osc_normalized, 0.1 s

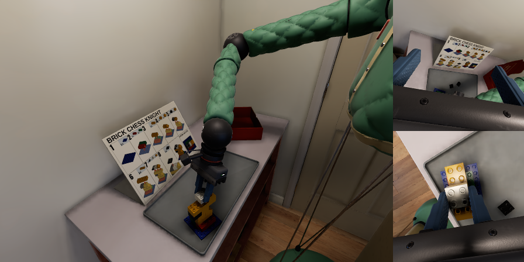R 490 295 962, 9 28 -96, 95 -32 0, 30. L 607 542 1471, 65 -41 -64, -15 -89 42, 110. Camera 264 651 1437, 48 -72 -50, -85 -53 -4

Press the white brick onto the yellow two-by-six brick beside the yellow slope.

[-0.003, -0.001, -0.014, 0.000, 0.000, 0.000, 1.00, 0.001, -0.002, 0.000, 0.000, 0.000, 0.000, -1.00]
